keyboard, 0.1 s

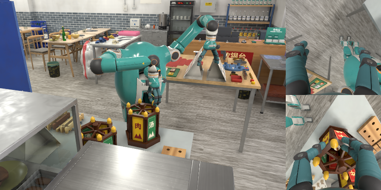R 63 545 1185, 3 100 -8, 45 -9 -89, 40, tips 0 -29 145, 12 29 147, -12 28 147. L 434 386 1463, 0 100 0, -92 0 -40, 126, tips 0 75 145, 12 -74 147, -12 -74 147. Base. Camera 756, 0 39 92, 100 0 0

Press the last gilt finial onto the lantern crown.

R> r1 z3
